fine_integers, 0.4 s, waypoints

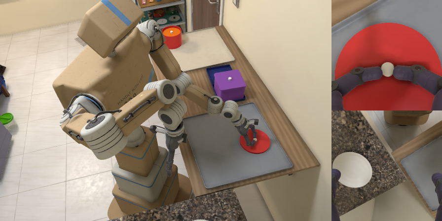R 352 -210 1241, 0 0 -100, 0 100 0, 126, tips 0 -74 146, 0 74 147. L 591 193 914, 60 4 -80, 6 -100 0, 12, tips 0 16 129, 0 -13 129. Base. Camera 601 -704 2095, -32 59 -74, 92 39 -9
35198,-20974,124133,-13,-31403,-11,12610,0,-7439,14612,0,7364,14674,59054,19268,91428,-29571,-951,-9884,1239,0,1604,12857,0,-1296,12940,0,0,0

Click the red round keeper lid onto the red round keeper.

35219,-20976,124133,-13,-31411,3,12610,0,-7436,14613,0,7360,14675,58903,19526,93537,-29571,-947,-9863,0,0,492,12358,0,298,12040,-2,-1,-1
